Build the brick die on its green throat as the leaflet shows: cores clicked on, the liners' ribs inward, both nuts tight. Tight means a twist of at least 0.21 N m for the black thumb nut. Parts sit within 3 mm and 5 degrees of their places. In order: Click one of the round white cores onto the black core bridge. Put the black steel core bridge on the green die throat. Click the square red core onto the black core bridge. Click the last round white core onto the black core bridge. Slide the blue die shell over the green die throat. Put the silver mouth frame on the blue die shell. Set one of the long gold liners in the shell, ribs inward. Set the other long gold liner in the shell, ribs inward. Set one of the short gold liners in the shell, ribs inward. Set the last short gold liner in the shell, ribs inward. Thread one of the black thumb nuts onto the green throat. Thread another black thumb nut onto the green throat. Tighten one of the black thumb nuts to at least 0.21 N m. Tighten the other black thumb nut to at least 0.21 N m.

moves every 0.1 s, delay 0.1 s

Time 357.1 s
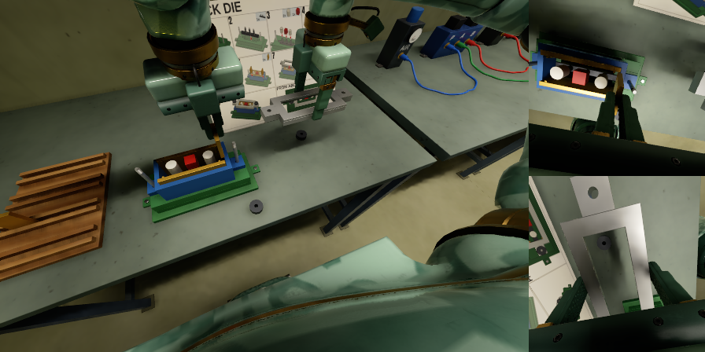C559 R522568339500600500535500406080e592520317 L475562309495599513593500537007e415498268

L500504497500500500500
L500502497499500500500
L500501500494500498500
L498502503489500496500
L497503503491500496500
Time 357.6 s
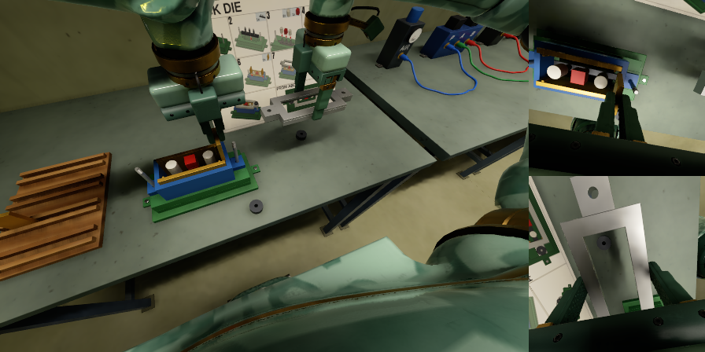C559 R522568339500600500535500406080e592520317 L475565309497600507593500537007e415500269

L497502501496500498500
L498503499
L500506499
L501511500
L502514500
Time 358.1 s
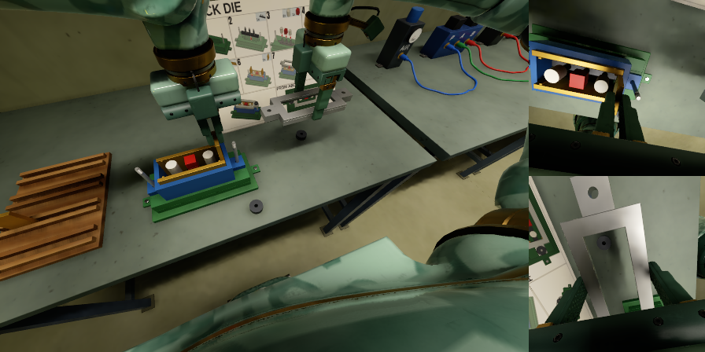C559 R522568339500600500535500406080e592520317 L474568310500600501593500536007e414504270

L502516499
L501516499
L500515499
L500512499
L500507499
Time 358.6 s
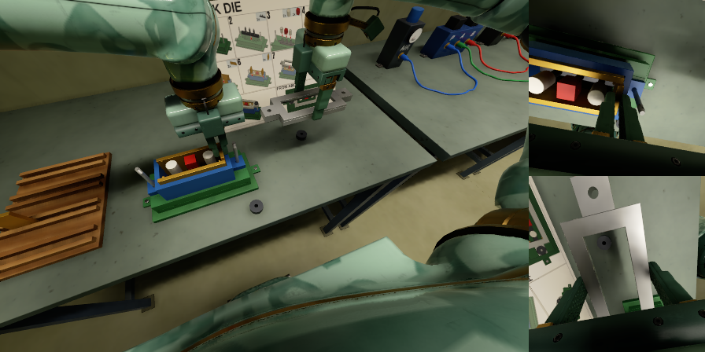C559 R522568339500600500535500406080e592520317 L475577310500600501593500536007e414508273

hold
hold
hold
L500500499500500500510
L500499499500500500505
L500493499
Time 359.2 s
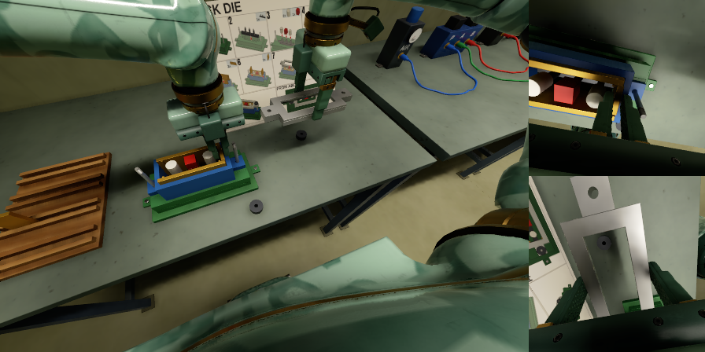C559 R522568339500600500535500406080e592520317 L475578311500600501593499536017e414509273

L498485498
L495475497500502500500
L487469495500506501518
L473476490500512500500
L460486487500518500500
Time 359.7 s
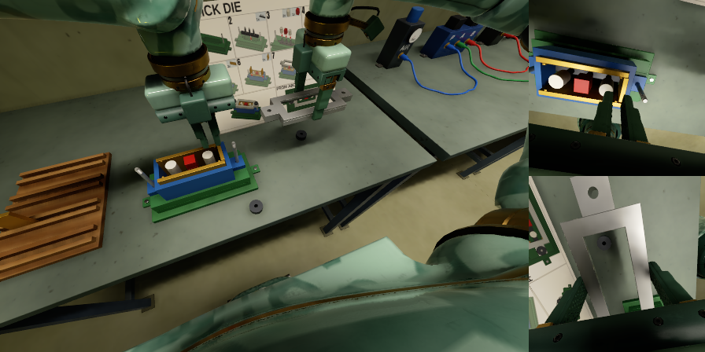C559 R522568339499600500535500406080e592520317 L470567309500600501595500530026e412504270

L449494484499522500500e455513476
L443498481499526501500e452518471
L440501480500527501500e453521466
L439502480500527501500e457522463
L439504480499527501500e462525461
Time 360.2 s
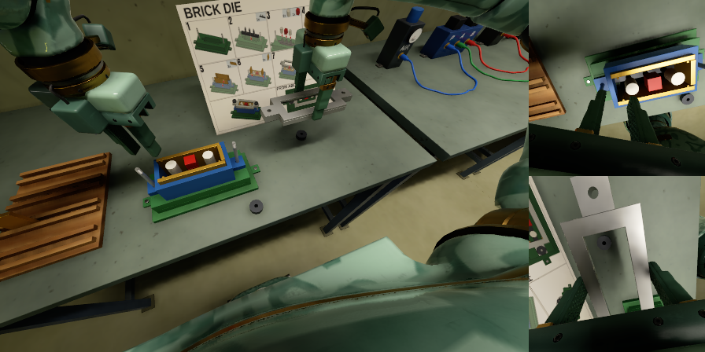C559 R522568339499600500535500406080e592520317 L441565300500600501599500485030e388511255

L440506481499527501500e467524459
L440509481499527501500
L440510481500527501500
L440512480500527500500
L441512480500526501500
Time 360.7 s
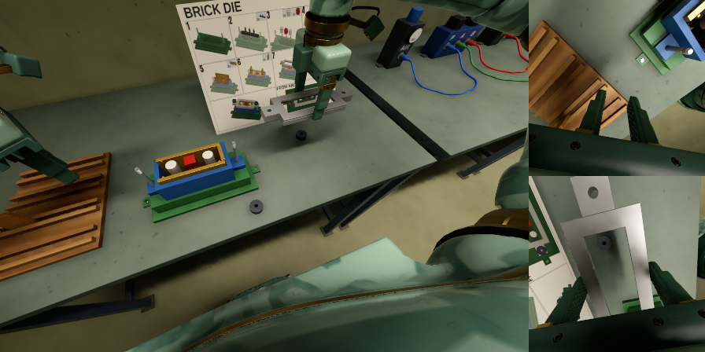C559 R522568339499600500535500406080e592520317 L408569289501600501579500439030e371525231

L442512481500526501500
L444511483500525501500
L451509484500521501500
L461507487500517501500
L474505491500512501500
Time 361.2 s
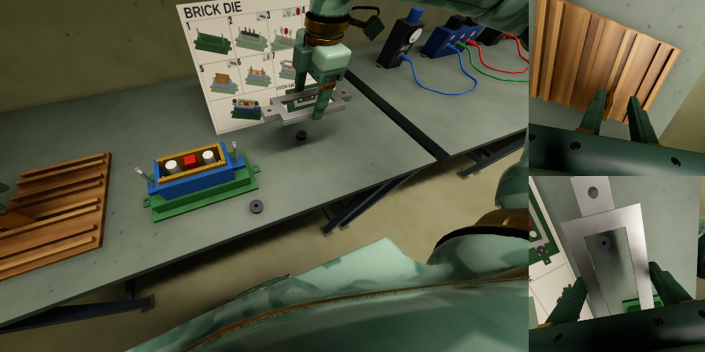C559 R522568339500600500535500406080e592520317 L380575280501600500545500411030e366535211

L484503494500507501500
L492501497500503501500
hold
hold
hold
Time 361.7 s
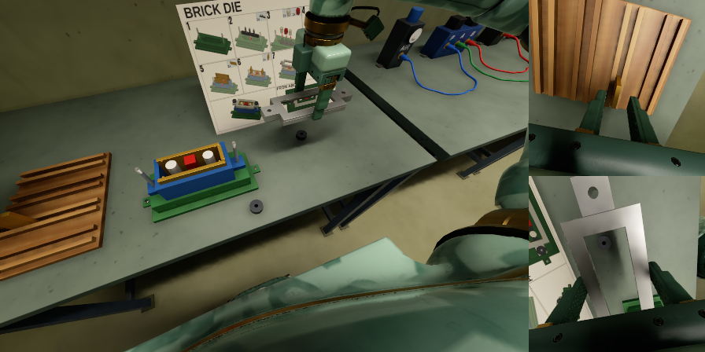C559 R522568339500600500535500406080e592520317 L373577278500600500536500407030e366536207

hold
hold
L501500500
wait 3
L498503497
L496508496
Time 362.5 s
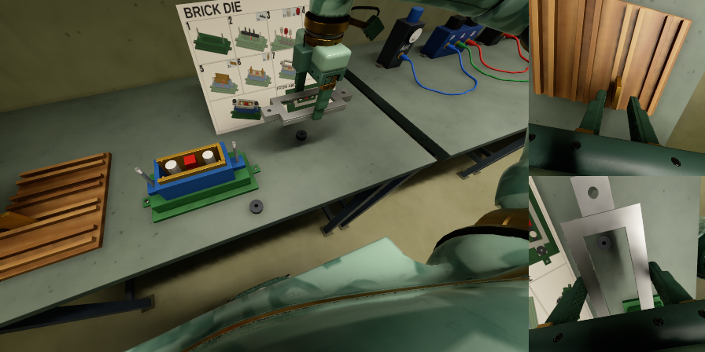C559 R522568339500600500535500406080e592520317 L374577278500600500536500407030e366536208

L493515495
L492520494500500501500
L494518495
L497512497
hold
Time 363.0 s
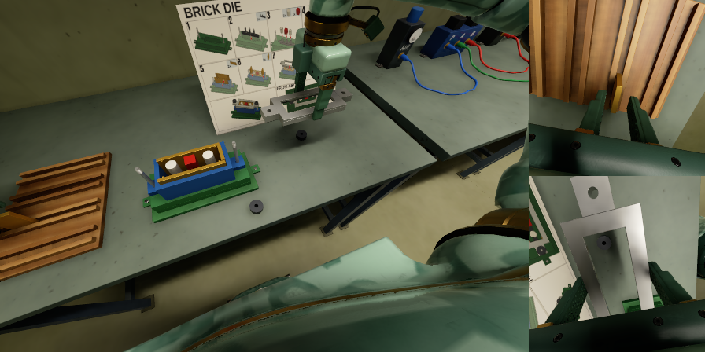C559 R522568339500600500535500406080e592520317 L371585276499600500536500407030e366539205

L500501499501500500470
hold
L500500499
hold
hold
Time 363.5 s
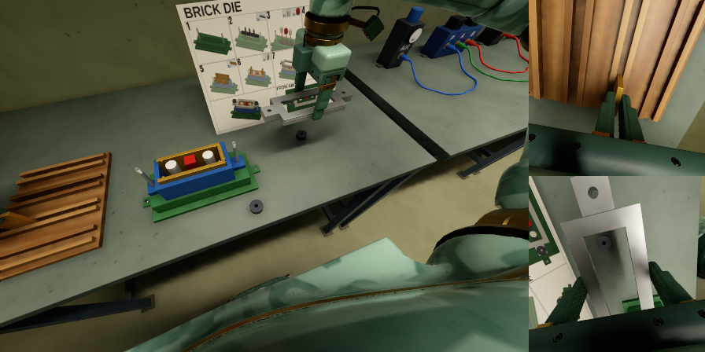C559 R522568339500600500535500406080e592520317 L370587276499600500536501407007e366539204

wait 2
R497492498 L500494499
R493488495 L501487500
R482486489 L505478501500497500500
R470488483 L513472502500492500500
R463492479 L525474506500485500500
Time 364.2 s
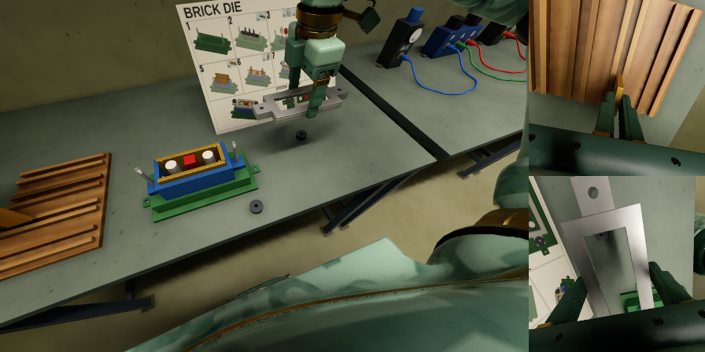C559 R517564336500600500535500406080e589518318 L372580276499600500540501408007e366538205

R464496479 L536479510500478500500
R473498485 L547481512500473500500
R484498490500499501500 L553479514500469499500
R493498495 L555477515500467499500
L555476514500467499500
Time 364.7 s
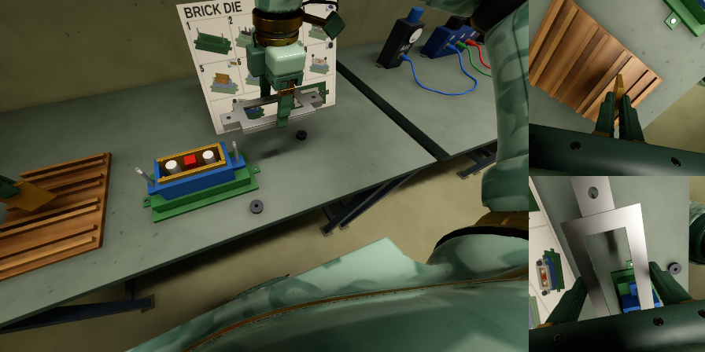C559 R502564328500600500536500407080e575516323 L395569283499600501578501437007e367531217

R501497499 L554473514500468499500
L553471514500469499500
L553472514500469499500
L554477515500468500500
L552488514500469500500
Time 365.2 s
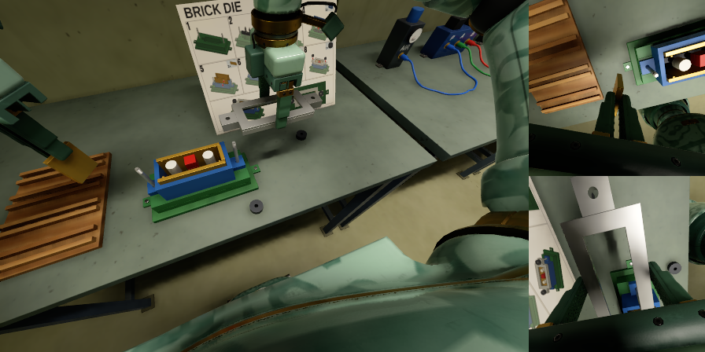C559 R502564328499600500536500407080e575517323 L424555292499600500600501493007e376513236

L548499513501471499500
L538508510501477499500
L528513507501484499500
L516515504501491499500
L506513501500496499500
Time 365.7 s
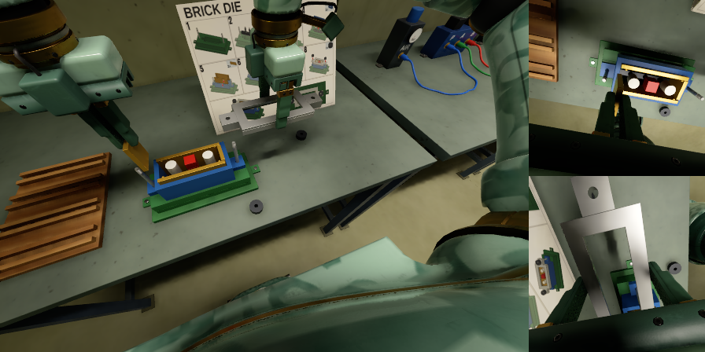C559 R502564328499600500536500407080e575517323 L444557298499600500594501535007e390502250

L501507499
hold
hold
hold
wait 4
L501500498503500501500
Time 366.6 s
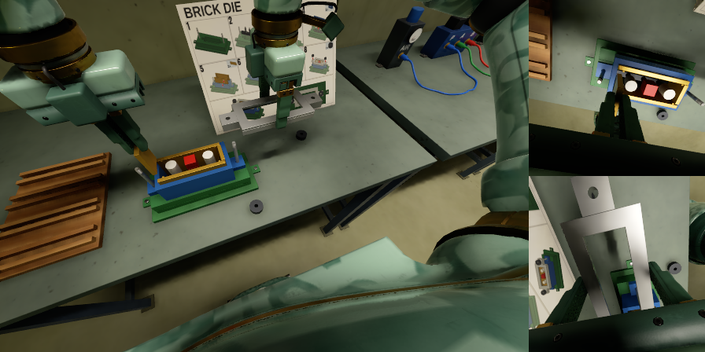C559 R502564328499600500536500407080e575517323 L445560299500600500593500537007e390504252

L501502497507500502500
L500503496509500503500
L500504496510500504500
L501505497
L501506498502500501500
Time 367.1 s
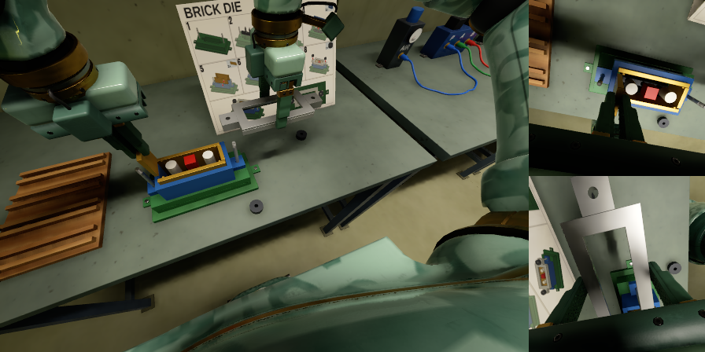C559 R502564328499600500536500407080e575517323 L445562298495599512593500537007e389504250

R501497499 L501504497
L501502497
L500501500494500498500
L499502503489500496500
L500503504491500496500
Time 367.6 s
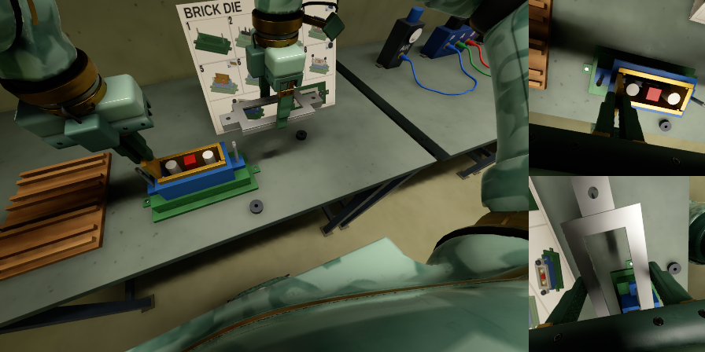C559 R502564328499600500536500407080e575517323 L445565297496599510593500537007e389505251

L501502503496500498500
L501503501
L501506499
L500511499
L498514499
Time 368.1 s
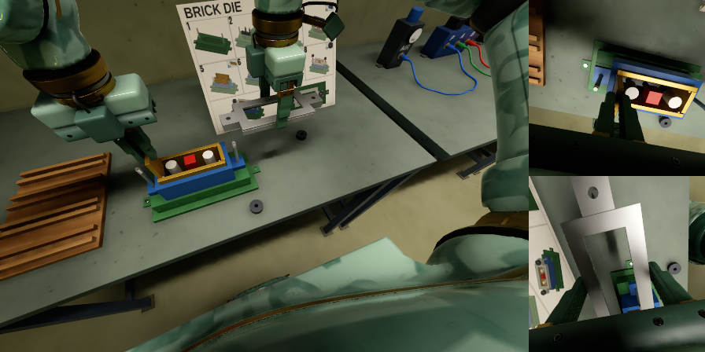C559 R502564328499600500536500407080e575517323 L445568299499600501593500537007e389507254

L499516498
L500516498
L500515499
L500513499
L500507499
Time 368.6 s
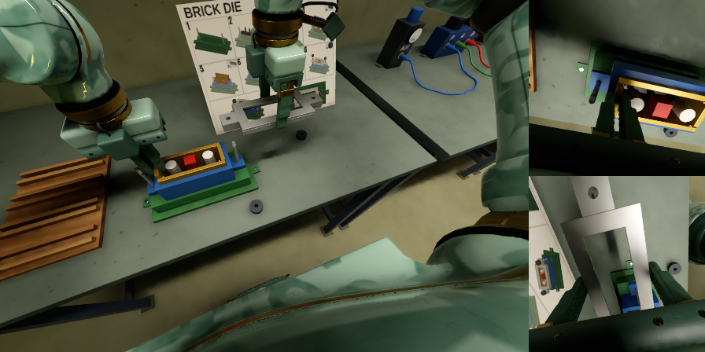C559 R502564328499600500536500407080e575517323 L445577299500600502593500537007e388513255

hold
hold
L500500499500500500510
L500499499500500500505
L501492499
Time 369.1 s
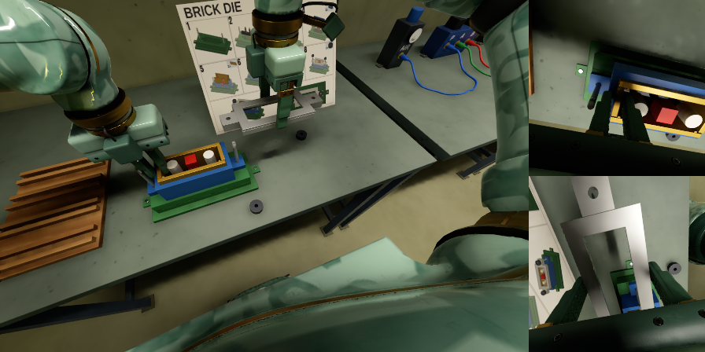C559 R502564328499600500536500407080e575517323 L445578299500600501593500537015e388514255

R500497498 L500484499
R495496496 L496475497
R487496492 L490470496500500500540
R476497486 L477478494499500500540
R466497481 L465490491499500500533
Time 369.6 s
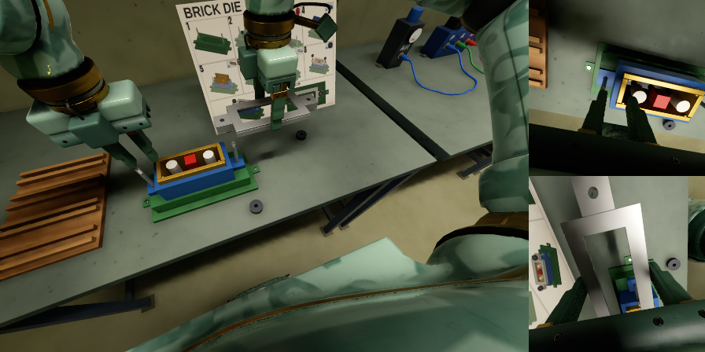C559 R498564325499600500536500407080e572516323 L441567298500600502593500537042e387508252

R456496476 L452498488
R449495472 L444501486
R448494470 L446502486
R450494471 L453503488
R457500476 L466502491
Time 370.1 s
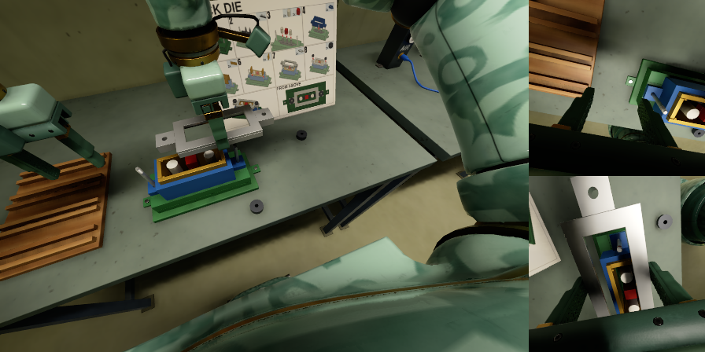C559 R473563311500600500536500407080e548515324 L415567291500600501593499537060e375513233

R466506481 L480501495
R481509488 L492500498
R492509495 L498500499
R499504498
R501499499
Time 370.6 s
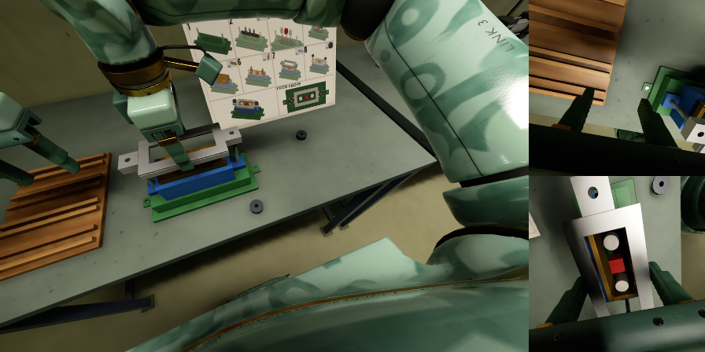C559 R460568304500600500536500407080e531517321 L407568289500600500593500537060e371517226

hold
hold
R501499500
R501502500
R501503499500500501500
R501502499
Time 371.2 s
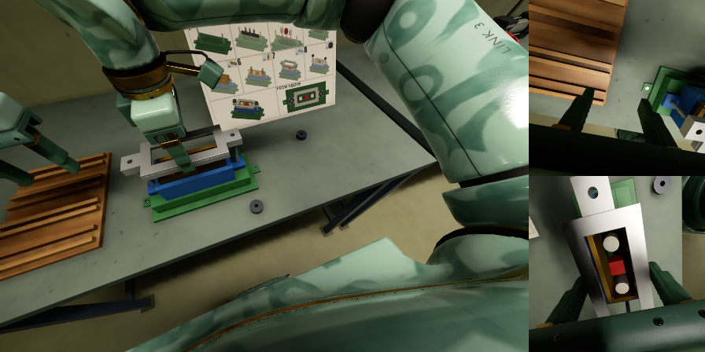C559 R460570304499600500536500407080e531518321 L407568289500600500593500537060e372517227

R501502499
R500504499
R500505499
R501504499
R501501500
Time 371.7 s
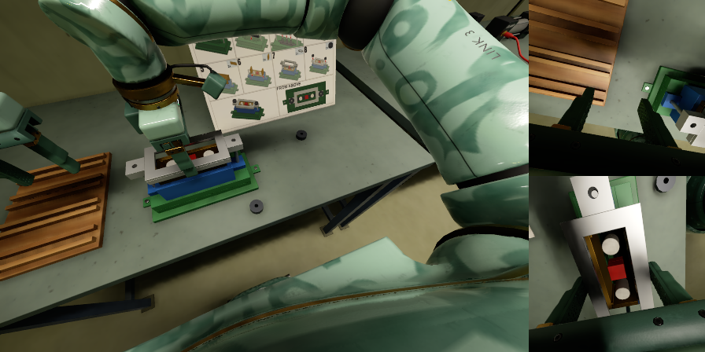C559 R460573304499600500536500407080e532520322 L407568289500600500593500537060e372517227

R501498501
R501497498
R500497496
R501497497
R502498499
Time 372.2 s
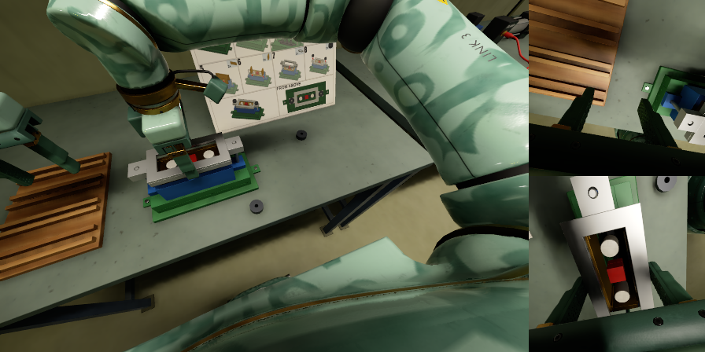C559 R460574304499600500536500407080e532521322 L407568289500600500593500537060e372517226

R502499500
R500500500
hold
hold
hold
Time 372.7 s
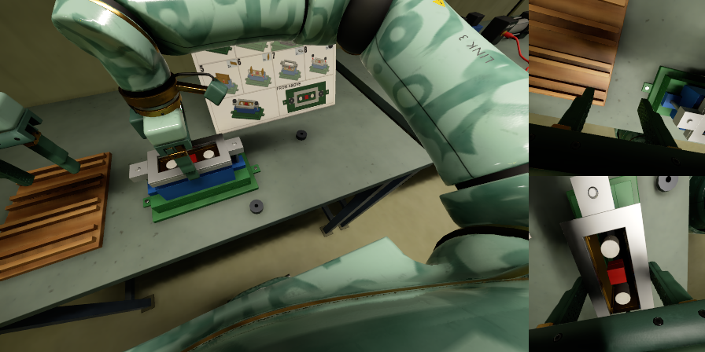C559 R460575304499600500536500407080e532522322 L407568289500600500593500537060e372517227

R501499499500500499500
R501502499
R500504499501500499500
R500504499
hold
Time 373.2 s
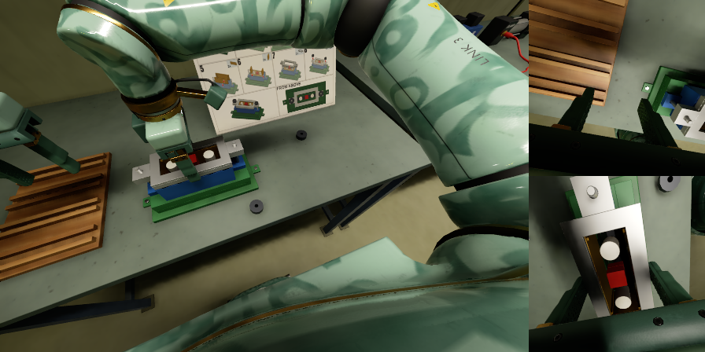C559 R460578304500600500536500407080e531522322 L407568289500600500593500537060e372517227

R501499499
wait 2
R501501499500500500520
R501499500
R501493500
R502485501500499500500 L501499499
